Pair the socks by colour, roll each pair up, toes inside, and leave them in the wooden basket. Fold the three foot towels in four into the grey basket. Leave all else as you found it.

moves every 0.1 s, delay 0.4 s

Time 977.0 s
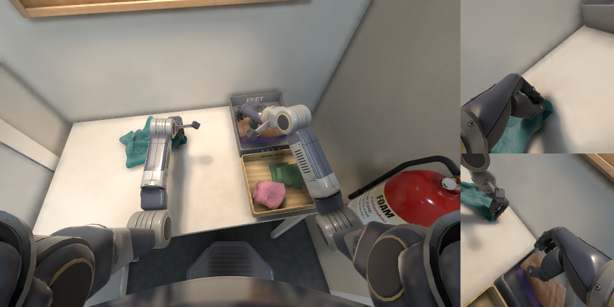C558 R512633362484596522443473578044t515517624i521576625m504576625r487577622l472579609e568625269 L444667376499600506515506401002t516465626i521448626m504445626r487452622l472451609e448627269 E500558

L499500499
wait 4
L507499498500501500500
L514498496500502500500
L521498495500504500500
L526499493500505500500
L527499490500505500500
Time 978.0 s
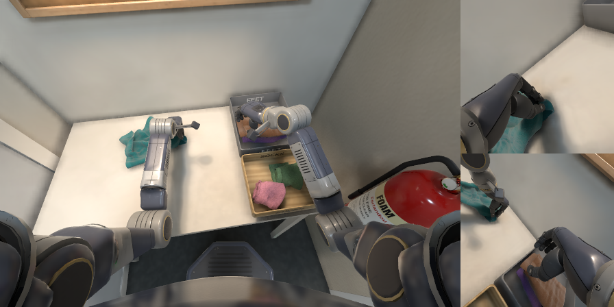C558 R512633362484596522443473578044t515517624i521576625m504576625r487577622l472579609e568625269 L444667376499600506515506401002t516465626i521448626m504445626r487452622l472451609e448627269 E500558

L525498487500506500500
L519498485500506500500
L513498483500506500500
L509499479500506500500
L507498476500507500500
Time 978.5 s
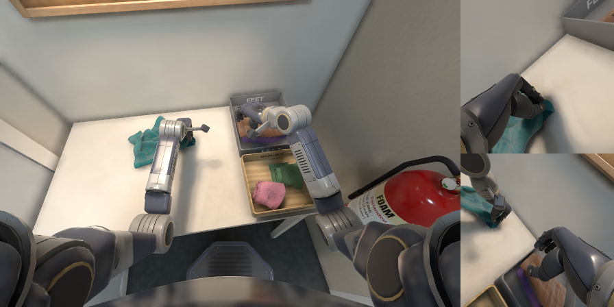C558 R512633362484596522443473578044t515517624i521576625m504576625r487577622l472579609e568625269 L454666374500600506509506401002t516465626i521448626m504445626r487452622l472451609e450628266 E500558

L506497473500507499500
L505498471500507499500
L505498470500507500500
L505498470500507500500
L505498471500507500500
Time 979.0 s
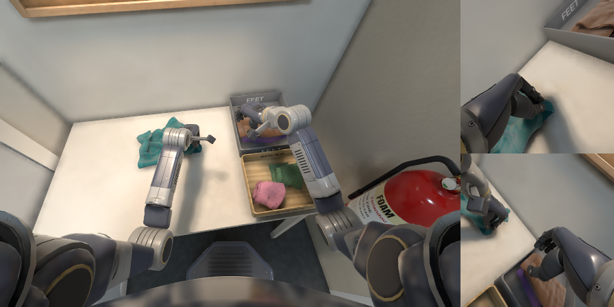C558 R512633362484596522443473578044t515517624i521576625m504576625r487577622l472579609e568625269 L463666363500600507496507400002t516465626i521448626m504446626r487452622l472451609e449630257 E500558

L503499472500507500500
L501500472500507500500
L498500473499506500500
L494499474499506500500
L492499473500506500500
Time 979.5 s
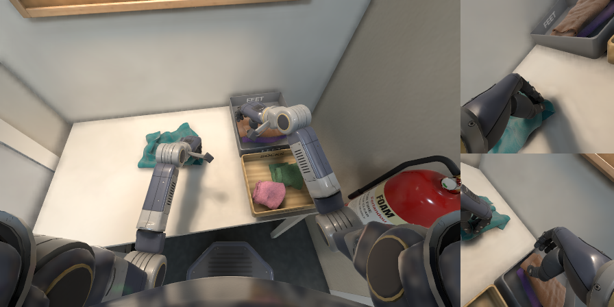C558 R512633362484596522443473578044t515517624i521576625m504576625r487577622l472579609e568625270 L466665347501600507482507402002t517465626i521448626m504446625r487452622l472451609e447632243 E500558

L490500473500506500500
R500499499 L487500473500505500500
L486500475500505500500
L487500478500505500500
L489499482500504500500
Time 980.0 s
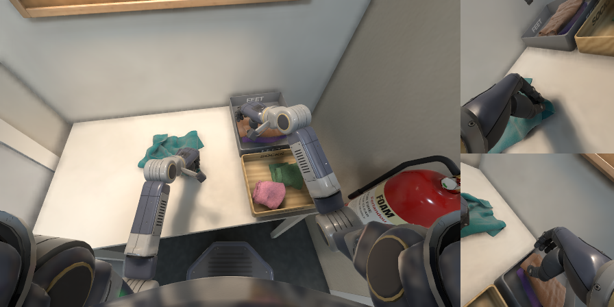C558 R512633362484596522443473578044t515517624i521576625m504576625r487577622l472579609e568625270 L464665333502600507470507405002t517465626i521448626m504446625r487452622l472451609e446631229 E500558

L491499487499503500500
L495500493
hold
hold
hold
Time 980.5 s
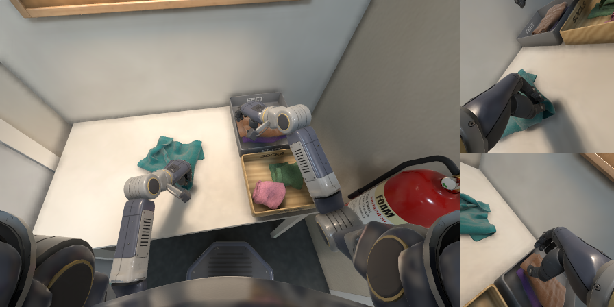C558 R512633362484596522443473578044t515517624i521576625m504576625r487577622l472579609e568625270 L458665321503600507462507408002t517465626i521448626m504446625r487452622l472451609e446628218 E500558

hold
R496500498 L498498497500501500500
R491501497499501500500e501498503 L495497495500502500500
R487503495498501499500 L491497493501502500500
R485504495498502498500 L488496492501502500500
R482505494498502498500 L487495492500503500500
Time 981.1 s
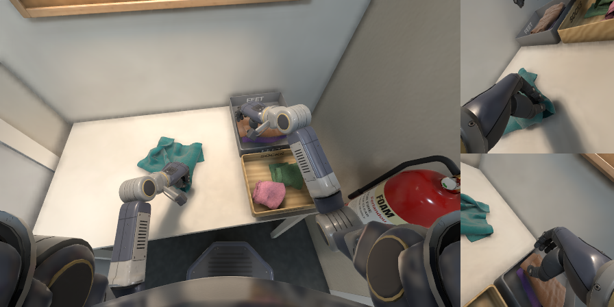C558 R512633362484596522443473578044t515517624i521576625m504576625r487577622l472579609e568625270 L456665319503600506461506408002t517465626i521448626m504446625r487452622l472451609e446627217 E500558

R480505493497502498500 L486495493500504500500
R480507494497502498500 L485495494500504500500
R481508494497502498500 L484495494500503500500
R482508494497502498500 L484496495500503500500
R482507494498502498500 L484497496500503500500
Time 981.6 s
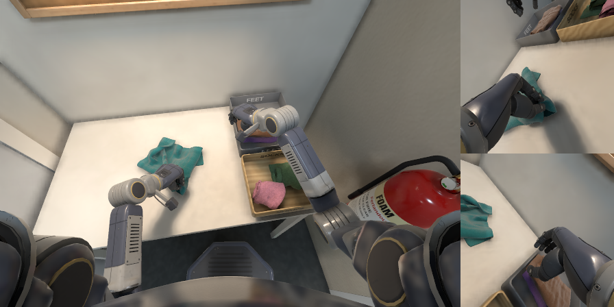C558 R505635360486597519445476580044t515517624i521576625m504576625r487577622l472579609e567624272 L451663315503600506457507410002t517465626i521448626m504446625r487452622l472451609e447627215 E500558

R482508494498502499500 L484498496
R482509494498502499500 L483498497
R483510494498502499500 L483498498500501500500
R484511494498502499500 L482498498
R484512494498502499500 L482498498499501501500
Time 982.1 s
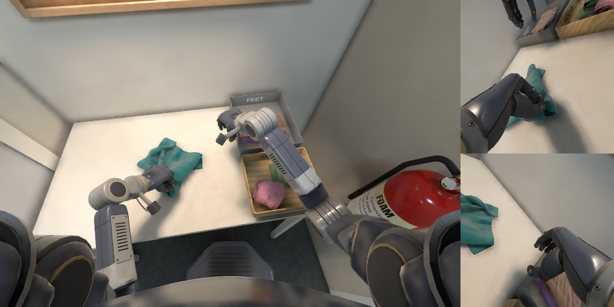C558 R495639357491599514447483583044t515517624i521576625m504576625r487577622l472579609e563623276 L442661313504600506451507413002t517464626i521448626m504446625r487452622l472451609e449628218 E500558

R484512495498502499500 L482498499
R485512495499502499500 L482499500500501500500
R486511495499502499500 L484499500
R489508496499501499500 L487499500500501500500
R493506497499501499500 L491499500
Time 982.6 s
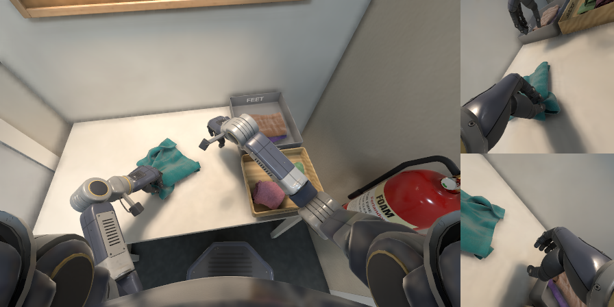C558 R486645354493599510450488586044t515517624i521576625m504576625r487577622l472579609e558623278 L434660312504600506450507414002t517464626i521448626m504446625r487452622l472451609e450629223 E500558

L496499500
L499499500
R501499499
hold
R500500498
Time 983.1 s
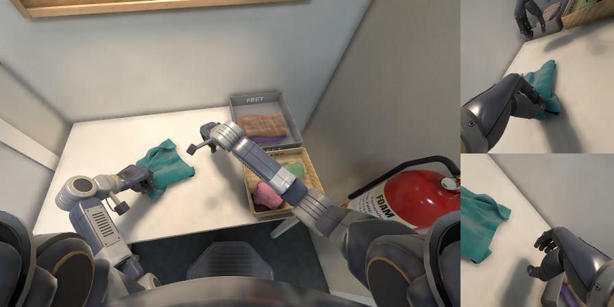C558 R478651352496600508453491588044t515517624i521576625m504576625r487577622l472579609e555622280 L425660312504600505448507415002t517465626i521448626m504446625r487452622l472451609e451631231 E500558

R496500494
R492499490
R488499485499501500500
R485500481499502500500
R483501479499502500500
